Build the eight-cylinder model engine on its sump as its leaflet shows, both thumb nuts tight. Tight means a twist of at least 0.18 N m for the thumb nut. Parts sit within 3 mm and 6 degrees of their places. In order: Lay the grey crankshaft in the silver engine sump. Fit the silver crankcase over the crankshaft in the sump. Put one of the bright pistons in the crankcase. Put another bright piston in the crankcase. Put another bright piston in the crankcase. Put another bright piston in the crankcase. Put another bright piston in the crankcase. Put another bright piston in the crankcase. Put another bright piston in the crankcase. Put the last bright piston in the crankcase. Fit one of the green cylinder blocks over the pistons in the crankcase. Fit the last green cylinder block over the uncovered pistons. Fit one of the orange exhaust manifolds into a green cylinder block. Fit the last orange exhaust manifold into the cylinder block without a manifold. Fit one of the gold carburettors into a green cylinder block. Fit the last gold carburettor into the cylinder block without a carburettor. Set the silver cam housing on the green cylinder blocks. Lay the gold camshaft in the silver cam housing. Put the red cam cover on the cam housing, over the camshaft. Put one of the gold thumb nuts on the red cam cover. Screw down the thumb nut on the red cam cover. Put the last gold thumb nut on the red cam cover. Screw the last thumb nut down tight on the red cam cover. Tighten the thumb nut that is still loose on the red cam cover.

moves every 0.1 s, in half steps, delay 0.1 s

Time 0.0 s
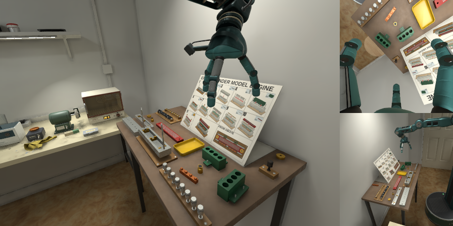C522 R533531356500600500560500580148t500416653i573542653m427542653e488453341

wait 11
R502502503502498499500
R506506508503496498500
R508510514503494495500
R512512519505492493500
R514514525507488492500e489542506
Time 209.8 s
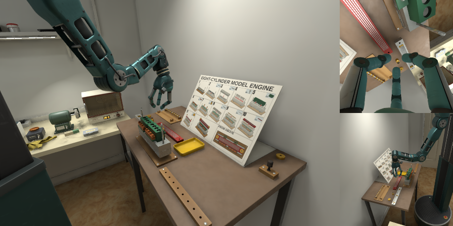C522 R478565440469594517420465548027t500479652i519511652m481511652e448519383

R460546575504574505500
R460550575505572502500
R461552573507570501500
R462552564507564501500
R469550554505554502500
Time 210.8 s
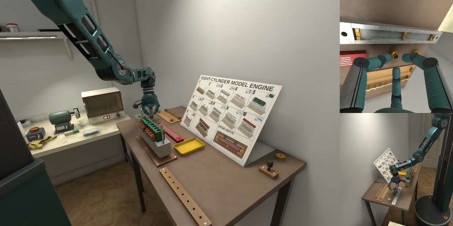C522 R464587467494591542485458590027t500479652i519511652m481511652e444512398

hold
R500514500t500498500i501501500m499501500
R500532500
R500538500
R500532500
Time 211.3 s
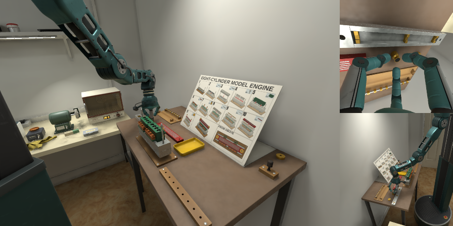C522 R464591467493591542485458589030t500477652i520512652m480512652e444511399

R500520500
hold
hold
hold
R499500498501500502500t500505500i496497500m504498500
R500500500501502502500t500510500i492495500m508495500
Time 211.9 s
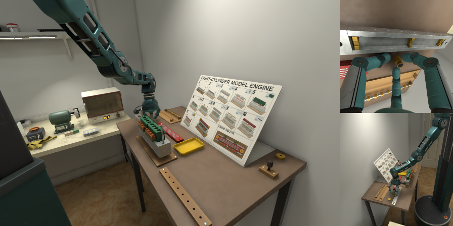C522 R464595467493591542485458589030t500477652i520512652m480512652e445510401

Rt500503499i496498498m504498498
Rt500501500i499499500m501499500
Rt500501500i500500501m499500500
Rt500504499i495497499m504497499
Rt500507497i491495496m509495496
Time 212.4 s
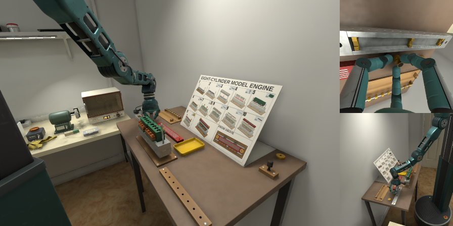C522 R464595467493590542486457589020t500482652i516509652m484509652e445510401

Rt500508497i489494494m511494495
hold
Rt500503499
hold
hold
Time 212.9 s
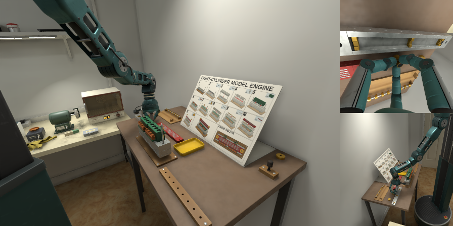C522 R464595467493590542486457589009t500492649i513508651m487508651e445510401

R499482498
R501462497500498500500
R503442492500490500500
R505428481500480500500
R511426463500462500500
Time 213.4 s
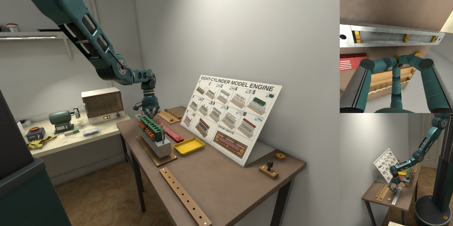C522 R464588466492591542484457589009t500492649i513508651m487508651e444512397

R516430445500444500500
R520440435500432500500
R521450431500428500500
R520458429498424501500
R521462431498424501500
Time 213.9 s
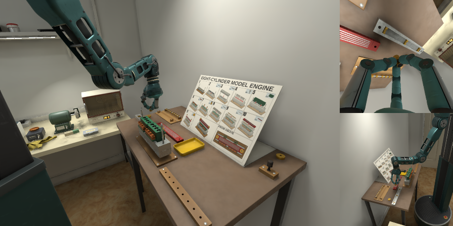C522 R467571453474590534444457571009t500492649i513508651m487508651e444518387

R521466431500424500500
R518472429500424500500
R517478428500422500500
R517482428499420498500
R518488429500420500500
